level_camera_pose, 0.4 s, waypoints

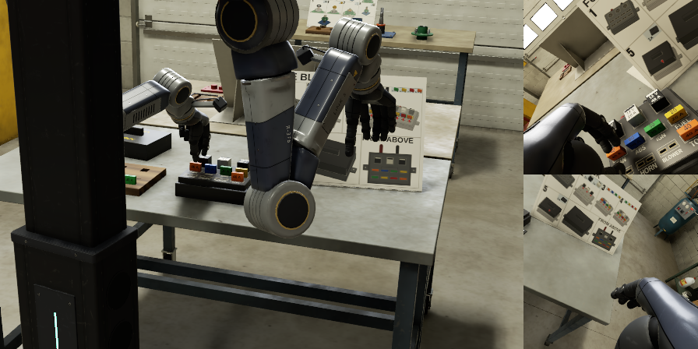R 197 417 1352, 0 100 0, 44 0 90, 96, tips 15 -12 123, 21 106 124, 4 106 125, -13 107 122, -28 104 102. L -136 572 1727, 2 99 13, -25 13 -96, 19, tips 15 -30 124, 23 -64 126, 7 -64 126, -10 -41 64, -21 -39 58. Base. Camera 680, 1 34 94, 100 -3 0
R549604588500600500544500590096t500500500i500500500m500500500r500500500l500500500 L466643682502599513475513404019t500500500i500500500m500500500r500500500l500500500 B500500500

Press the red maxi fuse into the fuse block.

L432644693504599516473517405020t500501500m499500500r500500501l500500501
